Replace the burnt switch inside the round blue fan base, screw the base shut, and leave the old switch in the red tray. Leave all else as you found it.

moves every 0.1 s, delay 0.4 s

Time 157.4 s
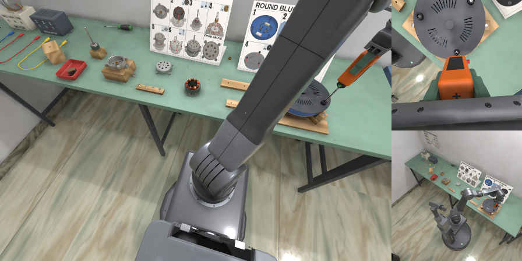C558 R631591362500600501583499555042e550514319

hold
hold
hold
hold
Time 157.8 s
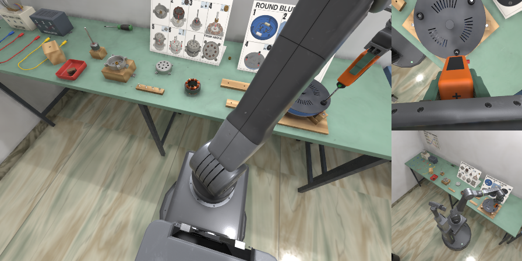C558 R631591362500600501583499556042e551514319

hold
hold
hold
hold
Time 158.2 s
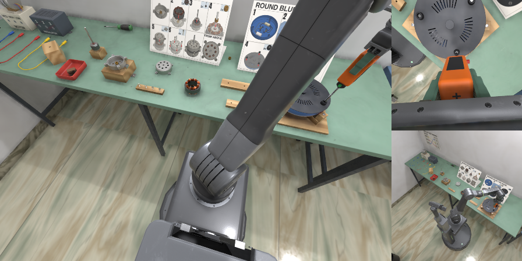C558 R631591362500600501583499556042e551514319

hold
R499506500
hold
R499506500
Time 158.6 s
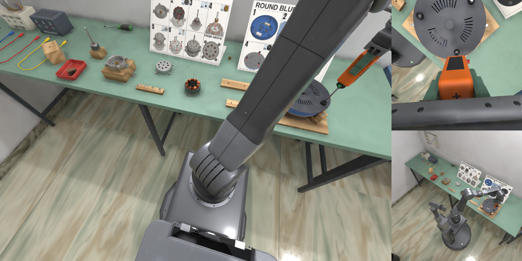C558 R631592362500600501583499556042e551514319

hold
R499506500
hold
hold
